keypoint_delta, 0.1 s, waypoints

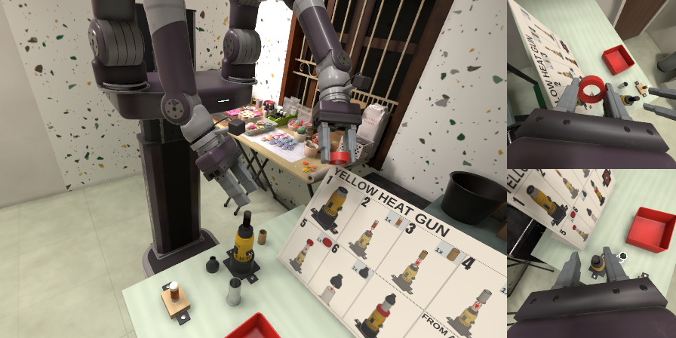R 19 330 439, 64 73 -22, -33 0 -94, 43. L 208 240 472, 3 70 -71, -100 0 -5, 45. Base. Camera 1363, 5 52 85, 99 -10 0

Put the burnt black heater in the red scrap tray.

R499514499500500493497499495 L499500500512499500492499500 B500500500
